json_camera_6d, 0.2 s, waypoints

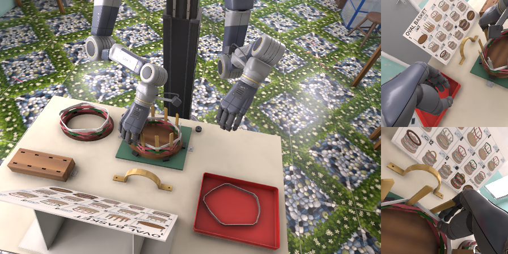R -191 44 899, -23 63 74, -36 65 -66, 5, tips 15 36 124, 20 55 126, 4 56 125, -13 51 121, -27 53 109. L 110 -22 799, -7 63 77, 64 -56 52, 18, tips 15 -31 124, 21 -63 125, 4 -63 125, -13 -64 121, -28 -65 110. Base. Camera 813, 7 -63 -77
{"right": {"position": [-0.191, 0.044, 0.899], "rotation": [0.904, 0.421, -0.082, -0.364, 0.653, -0.665], "gripper": 0.005, "thumb": [0.015, 0.036, 0.124], "index": [0.020, 0.055, 0.126], "middle": [0.004, 0.056, 0.125], "ring": [-0.013, 0.051, 0.121], "little": [-0.027, 0.053, 0.109]}, "left": {"position": [0.110, -0.022, 0.799], "rotation": [-0.761, -0.535, 0.366, 0.644, -0.560, 0.522], "gripper": 0.018, "thumb": [0.015, -0.031, 0.124], "index": [0.021, -0.063, 0.125], "middle": [0.004, -0.063, 0.125], "ring": [-0.013, -0.064, 0.121], "little": [-0.028, -0.065, 0.110]}, "base": [0.000, 0.000, 0.000]}

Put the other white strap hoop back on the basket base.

{"right": {"position": [-0.191, 0.044, 0.899], "rotation": [0.904, 0.420, -0.082, -0.364, 0.653, -0.665], "gripper": 0.008, "thumb": [0.015, 0.035, 0.124], "index": [0.020, 0.059, 0.126], "middle": [0.004, 0.059, 0.125], "ring": [-0.013, 0.059, 0.121], "little": [-0.027, 0.059, 0.109]}, "left": {"position": [0.110, -0.022, 0.799], "rotation": [-0.762, -0.535, 0.366, 0.644, -0.560, 0.522], "gripper": 0.017, "thumb": [0.015, -0.030, 0.124], "index": [0.021, -0.063, 0.125], "middle": [0.004, -0.063, 0.125], "ring": [-0.013, -0.064, 0.121], "little": [-0.028, -0.065, 0.110]}, "base": [0.000, 0.000, 0.000]}
